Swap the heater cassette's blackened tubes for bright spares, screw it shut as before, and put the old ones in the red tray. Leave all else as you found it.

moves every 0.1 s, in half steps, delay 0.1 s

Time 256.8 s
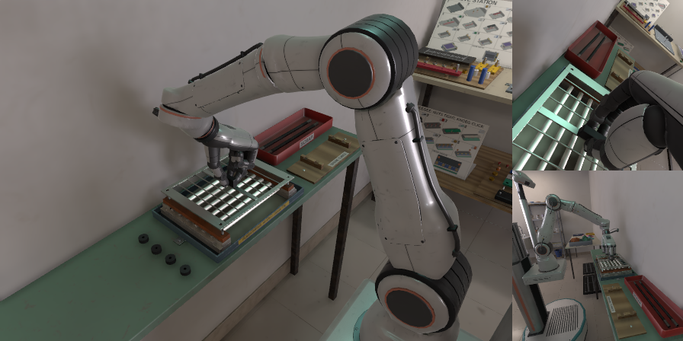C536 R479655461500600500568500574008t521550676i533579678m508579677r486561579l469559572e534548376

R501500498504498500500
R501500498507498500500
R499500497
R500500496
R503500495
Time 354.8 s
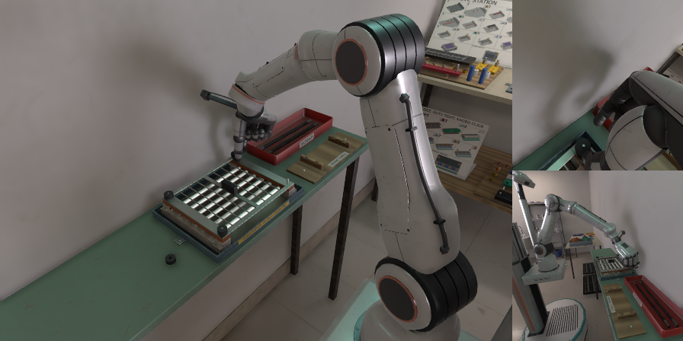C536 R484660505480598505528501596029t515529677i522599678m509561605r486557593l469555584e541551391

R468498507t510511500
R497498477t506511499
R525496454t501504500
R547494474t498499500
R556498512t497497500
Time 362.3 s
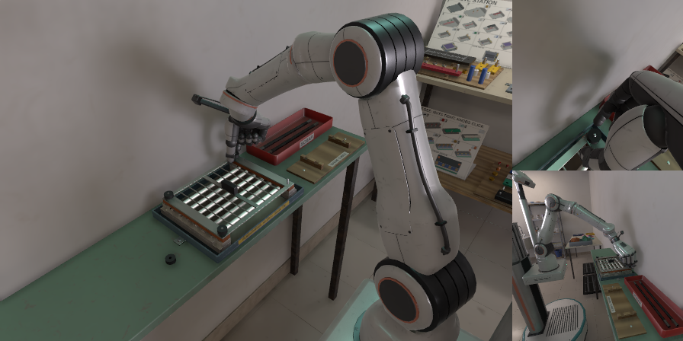C536 R481660500480598506529500596023t522535676i522599678m509561605r486557593l469555584e540550388

R496460486
R490454469
R479468441
R470488417
R463498402
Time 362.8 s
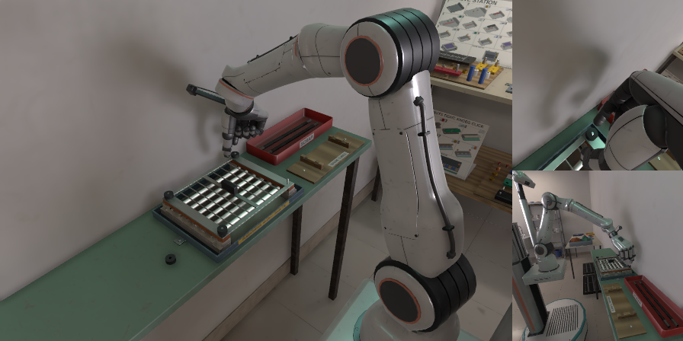C536 R478651493480598506529500596024t522535677i522599678m509561605r486557593l469555584e543547381

R463500397
R462500394
R461500396
R462500399
R463500397
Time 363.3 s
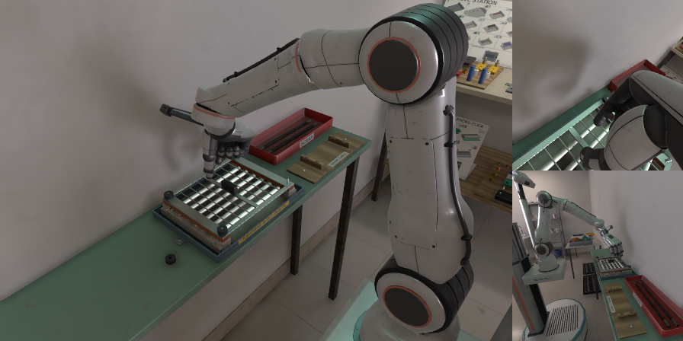C536 R468651467480598508529499596024t522535677i522599678m509561605r486557593l469555584e546543369

R462502394
R461500396496498500500
R462502399
R462500399
R463500397
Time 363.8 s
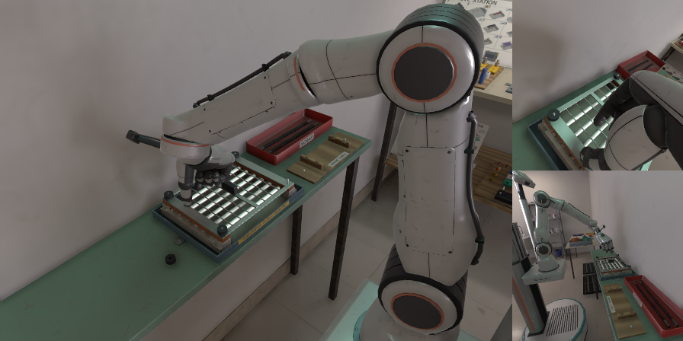C536 R458651439480598507529499596024t522535677i522599678m509561605r486557593l469555584e548542362

R463502397
R463508397
R463516404497500498500
R472538425
R482558448
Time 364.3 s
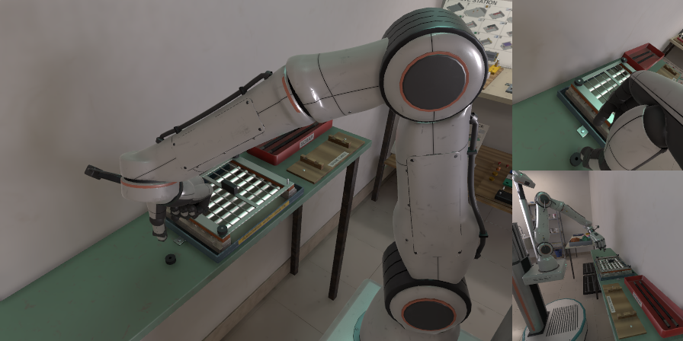C536 R448652412480598507529499596024t522535677i522599678m509561605r486557593l469555584e544542358

R493554473
R499536490
R501518498
hold
hold
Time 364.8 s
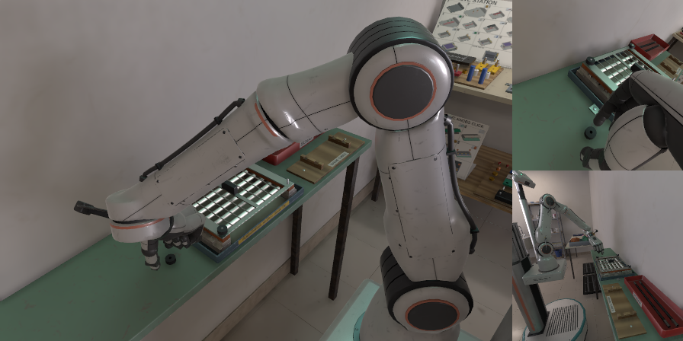C536 R445664405481598506529500596024t522535677i522599678m509561605r486557593l469555584e537544357

hold
hold
hold
R503498502
hold
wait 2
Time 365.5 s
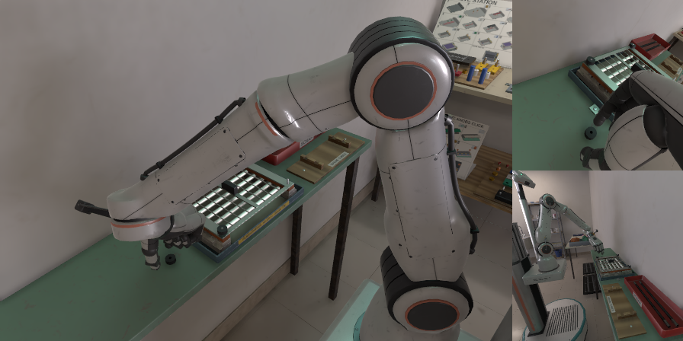C536 R445664405480598506529500596024t522535677i522599678m509561605r486557593l469555584e537544358

R504504509
R507508516
R511516525
R512522530
R510528522
R506528510
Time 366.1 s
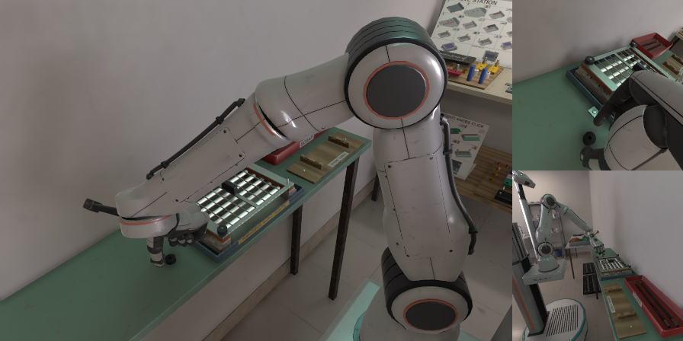C536 R446667410481598506529500596024t522535677i522599678m509561605r486557593l469555584e536544359

R503526502
R503520499
R501510498
hold
hold
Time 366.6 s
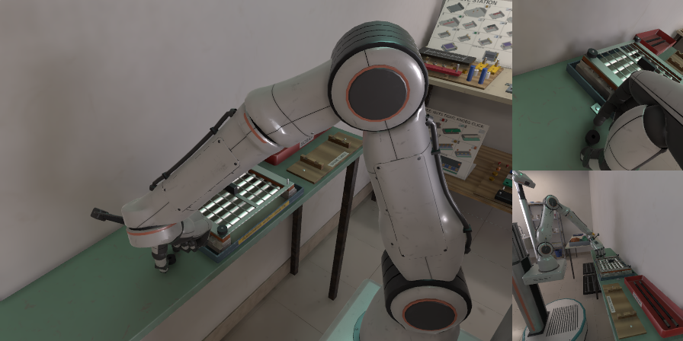C536 R447673411481598506529500596024t522535677i522599678m509561605r486557593l469555584e532546360

Rt500502500i500497500
Rt500505500i500495500
hold
Rt500504500i500495500
Rt500504500i500495500
Ri500495500
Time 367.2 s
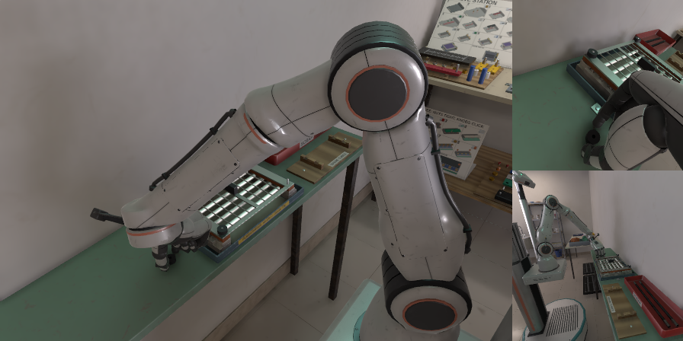C536 R447673411481598506529500596016t522540677i522594678m509561605r486557593l469555584e532546360

Rt499504500i500494500
Rt499504500i500494500
Ri500494500
Rt500504500i500493500
Rt500502500i500496499
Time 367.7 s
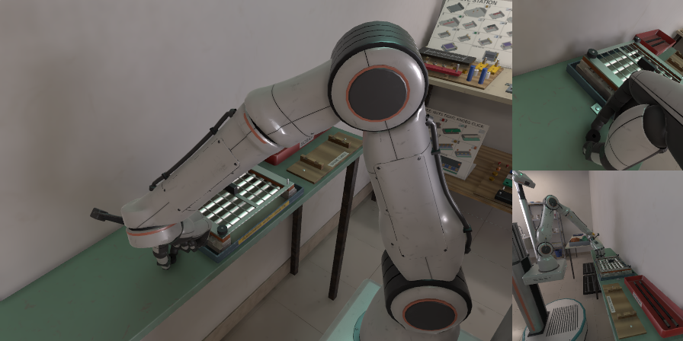C536 R447673411481598506529500596008t521545677i522587679m509562605r486557593l469555584e532546360

Rt501507498i501491497m500500498r500500498l501501498
Rt501513496i502487495m500500495r500500496l501501496
Rt502516495i503486495r500500496
Rt501511497i501491497m500500495r500500496l501501496
Rt501507498i501495498m500500496r500500496l501501497
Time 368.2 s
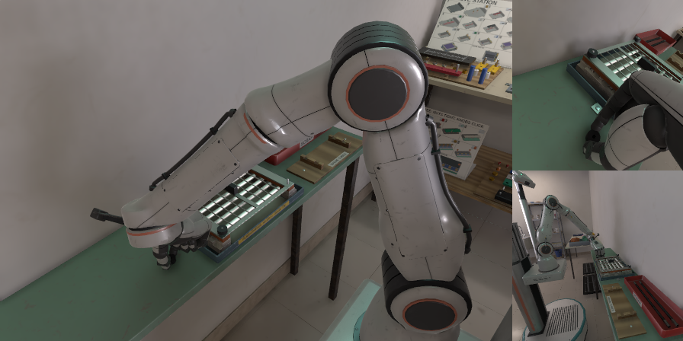C536 R447673411481598506529500596006t521546676i523585678m509562601r486557590l470556581e532546360

Rm500500496r500501496l501501497
Rt501506498m500500496r500501496l500501497
Rm500500496r500501496l500501497
R502496501m500500496r500501496l500501497
R502486501m500500496l500501497
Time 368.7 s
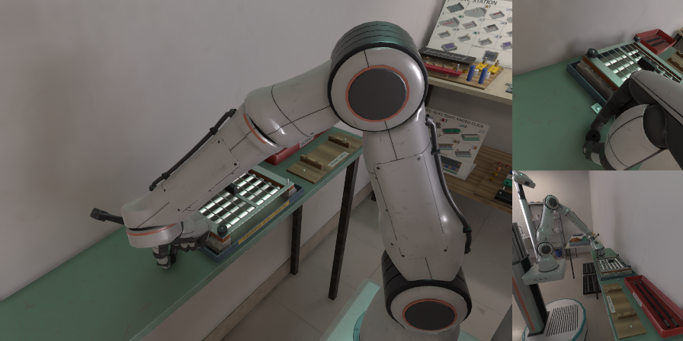C536 R447673411481598506529500596007t521545676i523586678m509562595r486558584l470558575e532546360

R503470502
R507450504i500494499m500501497r500502498
R510436506
R518430513
R530436520t500507499i501492498r499501499
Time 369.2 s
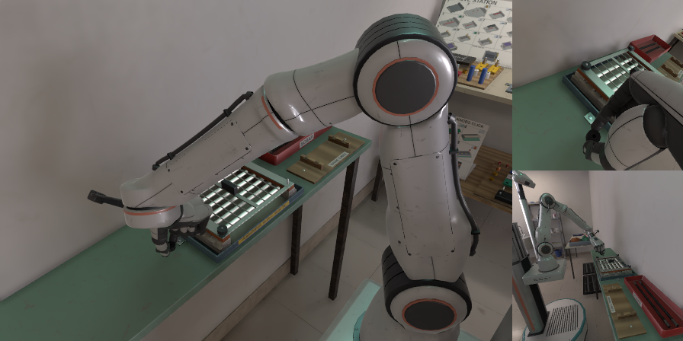C536 R448662412480598506529500596007t521546676i522586678m509563590r486560581l469559573e539543359

R541446529t501509498i502490497
R553458536t501511498i502489497m500501499
R569472548t501512497i502488496r500501499l500500499
R582484558t502514496i502487496
R591492563502500501500i502486496
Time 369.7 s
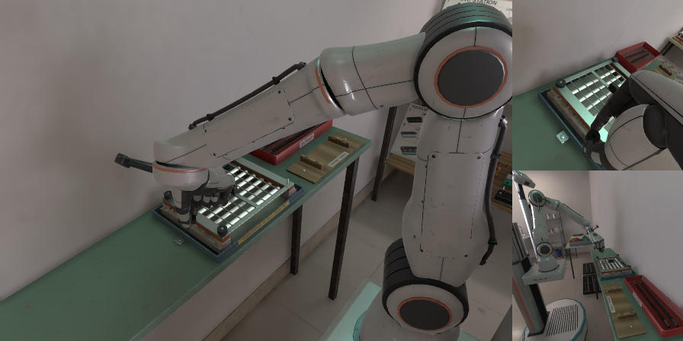C536 R462651422480598505528501596007t521546676i523585678m509564589r486561580l469559572e554540357

R594496565
R594498565i502486495
R594498565
R593498564
R594500565
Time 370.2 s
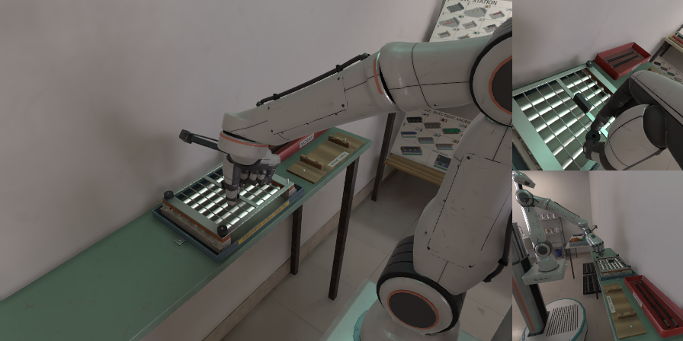C536 R487650439480598505528501596007t522546676i523585678m509564589r486561580l469559572e569540350

R593500564
R594498565
R593498564
R592500565
R587502561
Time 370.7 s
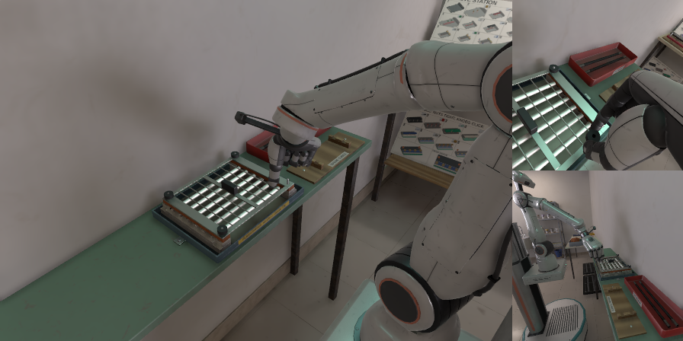C536 R512650456480598504528501596007t522546676i523585678m509564589r486561580l469559572e570541344

R576508552
R548516533503502499500
R521524515
R507516504
hold
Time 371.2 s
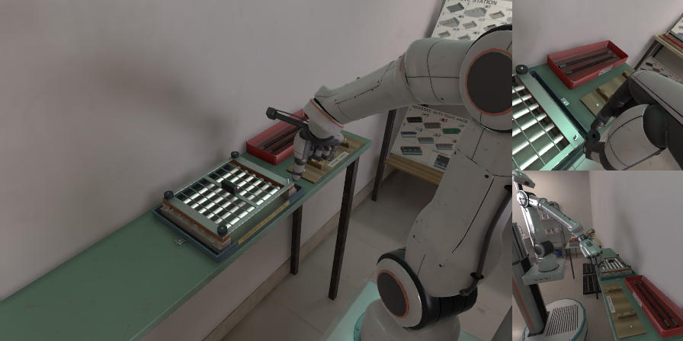C536 R525654466479598505528501596007t522546676i523585678m509564589r486561580l469559572e566540346

R500498500t501509497i501491497
Rt501506499i500495499
hold
Rm500499501l501500501
Ri501493498
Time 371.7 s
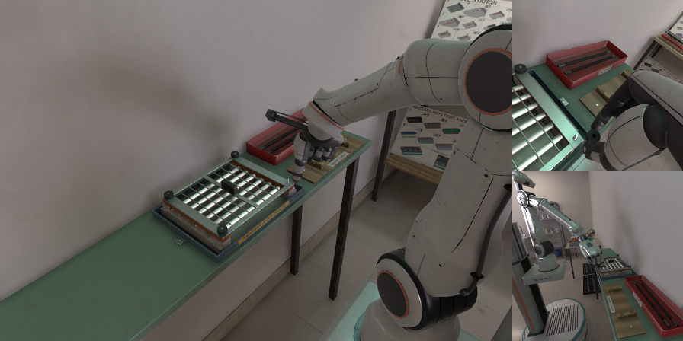C536 R525654466480598506528500596008t522546676i522586678m509564589r486561580l469559572e566540347

R498500499
hold
R500500500
hold
hold
R492500502
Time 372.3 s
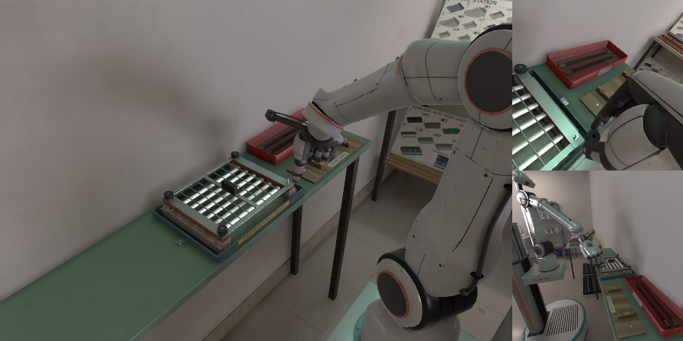C536 R525654466480598506528500596007t522546677i522586678m509563590r486561580l469559573e566540347

R484502504
R476504505
R474506505
R478508506
R488510505
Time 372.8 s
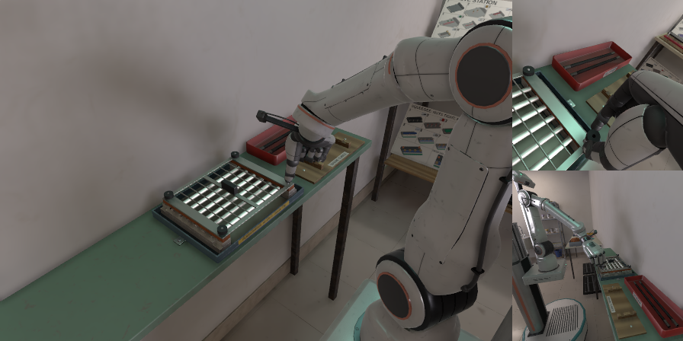C536 R519656467480598506528500596007t522546677i522586678m509563590r486561580l469559573e565540350

hold
R500502500
R500500500
R499500497
R500500496
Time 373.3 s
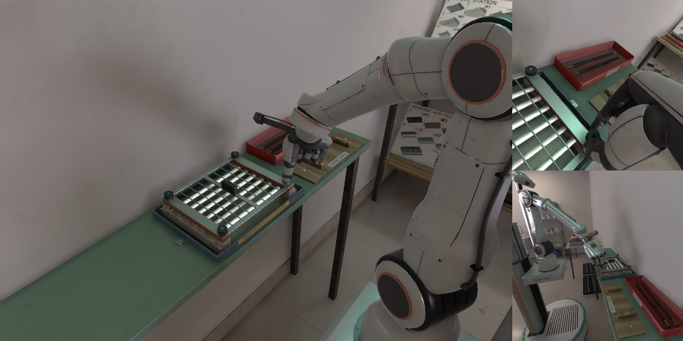C536 R518657468480598506528500596007t522546677i522586678m509563590r486561580l469559573e564540352

R502500497
R503500499
R504500500
R503502502
R501502503
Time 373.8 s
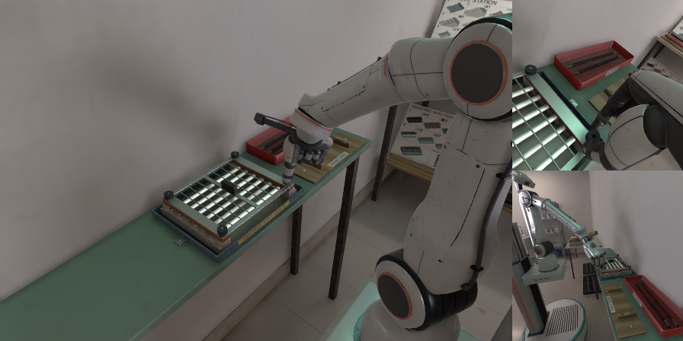C536 R519657467480598506528500596007t522546677i522586678m509563590r486561580l469559573e564540352

R499502502
R498500499
hold
hold
hold
R500504500
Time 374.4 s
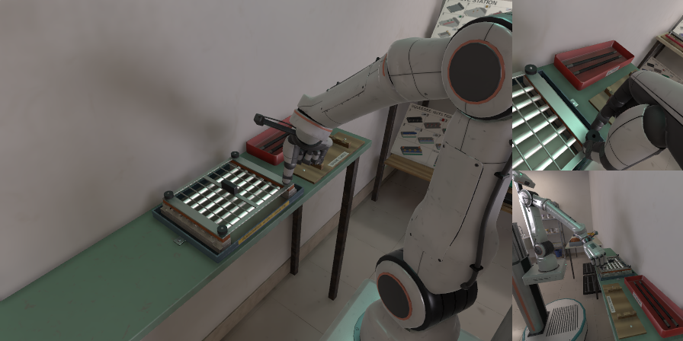C536 R519658468480598506528500596007t522546677i522586678m509563590r486561580l469559573e564540352

R500508500
R501510498
R501508498t500505499i501495499r500500501
Rt500502500i500498500r500499500
R500502500t500499500i500501500r500500499
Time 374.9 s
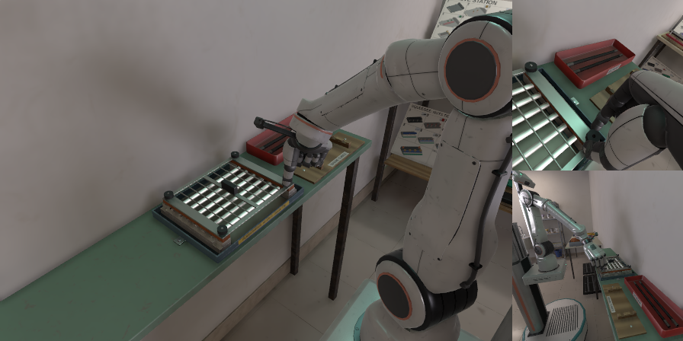C536 R519660468480598506528500596008t522546677i522586678m509563590r486561580l469559573e563540354

Ri500501500r500500499
Rt500498500i500502500
Rt500497500i499502500
Rt500494500i499506500m500499502r500499502l500499502
Rt500491500i499510500m500499507r500498506l501498505
Rm500499506r500498505l500498504
Rm500497507r500496506l502497505
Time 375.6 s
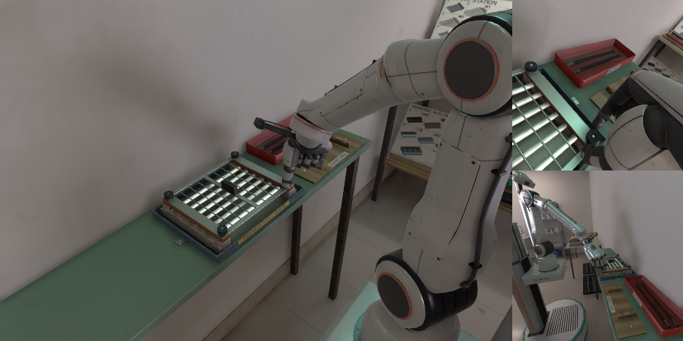C536 R519660468480598506528500596020t521537677i521595679m509562594r486559584l469557576e563540354

Rm499500508r500497505l501497504
Rr500497505l501498504
Rm500502505r500500503
Rm500501503r500500503l501500502
R506498501i500499499r500501502l501501502
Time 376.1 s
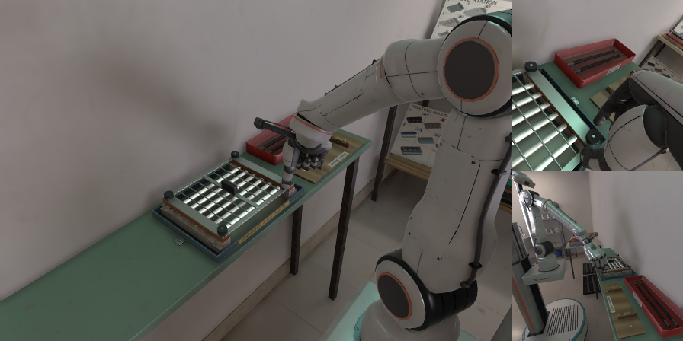C536 R519660468480598506528500596025t521535677i521599679m509562604r486556591l470554581e563540354

R529496514r500501502
R546494525m500500501r500501502l500501502
R526496522
R492498514
R468500511
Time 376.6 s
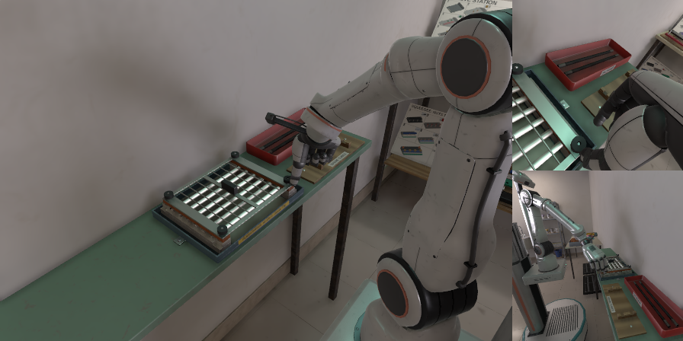C536 R524659472480598505528501596026t520533677i522598678m509562605r486557594l470555584e563540355

R457498514
R457498514t508505499
R465498508t510510499
R494498478t507512498
R523498453t502506499
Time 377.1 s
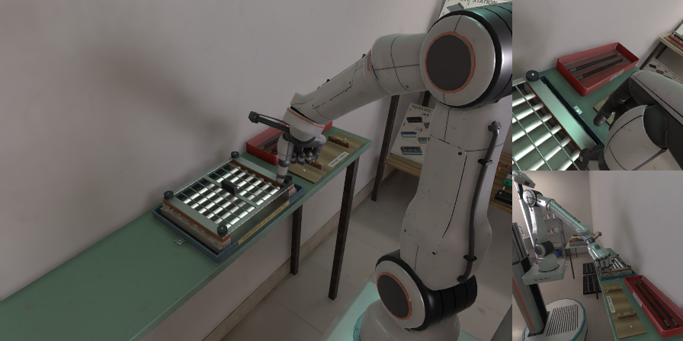C536 R515659473480598506528500596024t523534676i522598678m509562605r486557594l470555584e560540360

R547498475t499500500
R556498512t497497501
R529502526500500500500
R492500518
R465500512
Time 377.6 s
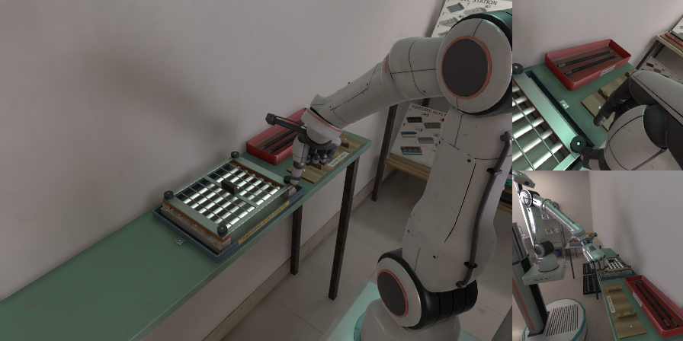C536 R524659472480598506528500596025t520534677i522598678m509562605r486557594l470555584e563540355

R457498514
R455500513t508505500
R465500508t510510499
R494498478t507512499
R524498456t502505499
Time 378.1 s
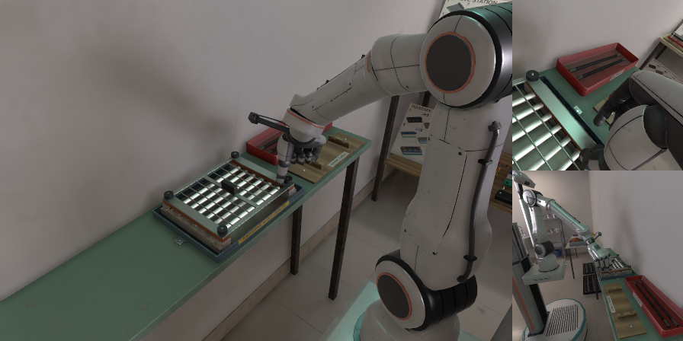C536 R515660473480598506528500596024t523535676i522598678m509562605r486557594l470555584e560540360

R549496476t498500500
R555498514t497497500
R527502525
R490502517
R465498512
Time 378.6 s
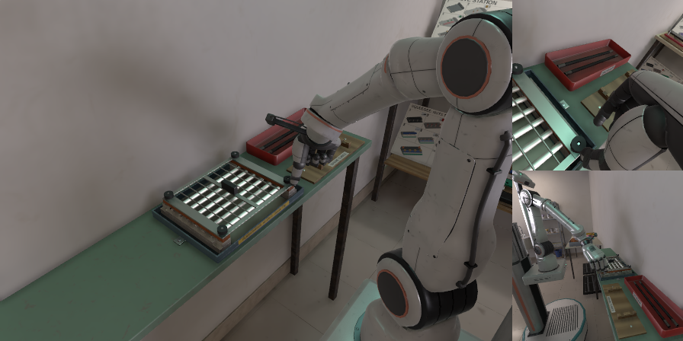C536 R524660472480598506528500596025t520534676i522598678m509562605r486557594l470555584e563540355

R457498514
R457500514t508505500
R465500508t509510500
R494498478t506512499
R525498454t502506500
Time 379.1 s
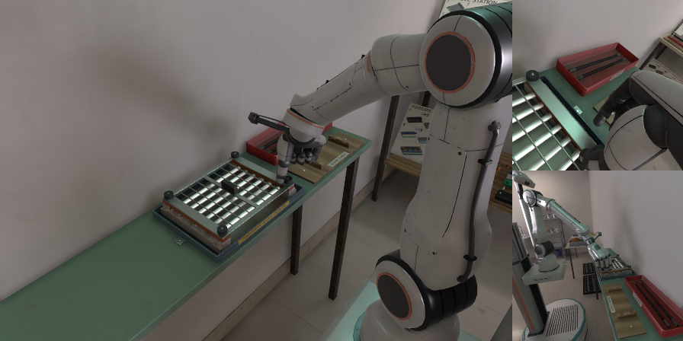C536 R515660473480598506528500596025t523534677i522598678m509562605r486557594l470555584e560540360

R549498476t499500500
R556498512t498498500
R527500525t498497500
R489500519
R465500512
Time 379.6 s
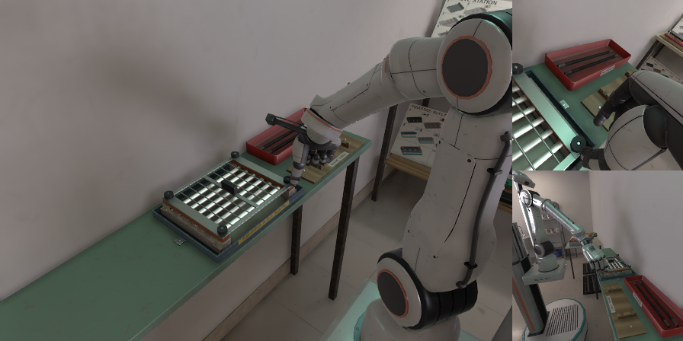C536 R524660472480598506528500596025t520534676i522598678m509562605r486557594l470555584e563540354

R458500512
R455500513t507505500
R464500509t509510500
R493498480t506511499
R525498454t502505499
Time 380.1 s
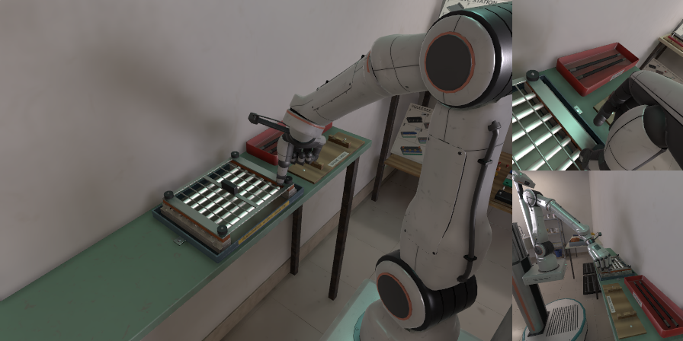C536 R515660473480598506528500596024t523534677i522598678m509562605r486557594l470555584e560540360

R549496476t499500500
R555498514t498498500
R527502525
R492502518t499499500
R465498512
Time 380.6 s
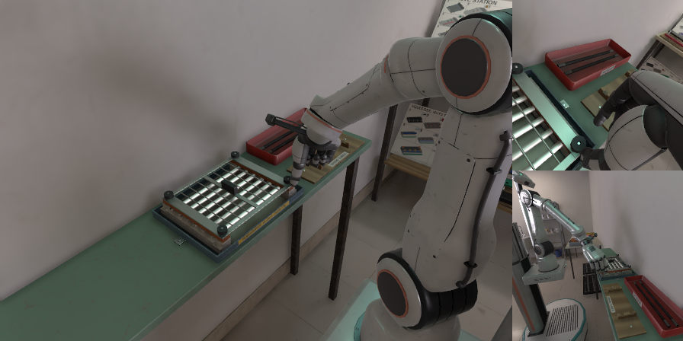C536 R524660472480598506528500596025t520534676i522598678m509562605r486557594l470555584e563540355

R455498513t503502500
R457500514t507506500
R467500509t509510499
R493498480t506512499
R517498452t503508499
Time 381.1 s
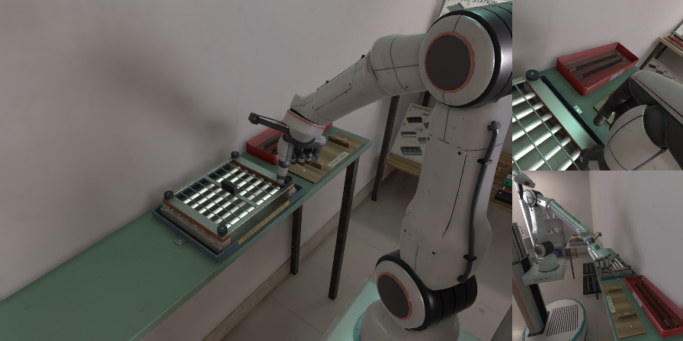C536 R515660473480598506528500596024t523534676i522598678m509562605r486557594l470555584e560540360

R520498458t499500500
Rt498497500
R500500500498500499500
R499500502
Rt499499500
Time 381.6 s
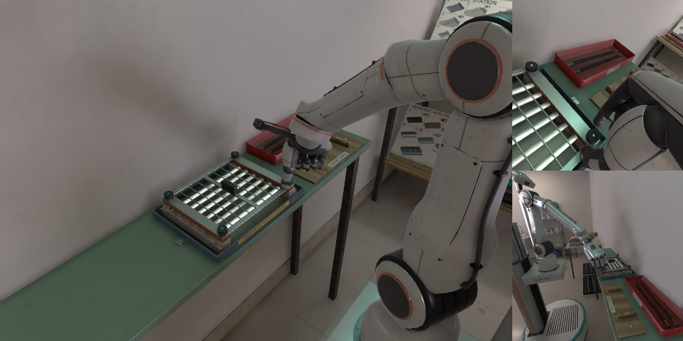C536 R518660467480598506529499596023t522535676i522598678m509562605r486557594l470555584e563540353

hold
hold
R530498515
R552498530
R530498527
R490498517
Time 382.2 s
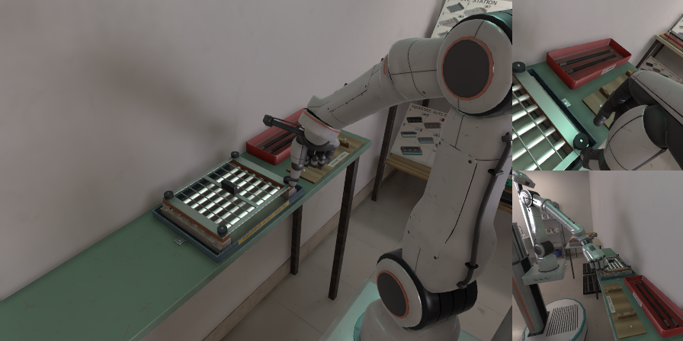C536 R525660471480598506529500596024t521535676i522598678m509562605r486557594l470555584e563540354

R465498512
R458498512
R457500514t509505501
R465500508t510510500
R493498480t507512499
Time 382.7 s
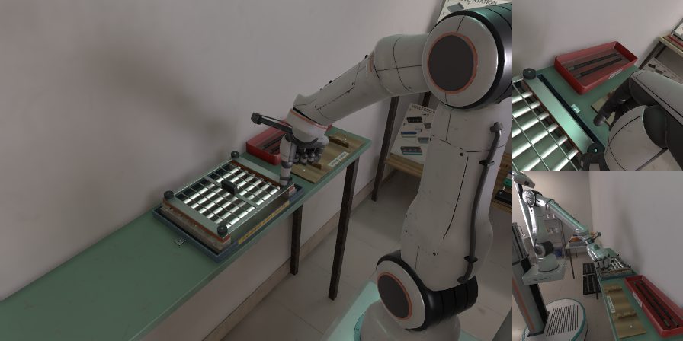C536 R516660474481598506528500596029t521529677i522598678m509562605r486557594l470555584e561540359

R525498454t502505499
R549496476t498500500
R556498512t497497500
R527502525
R490502517t499499500
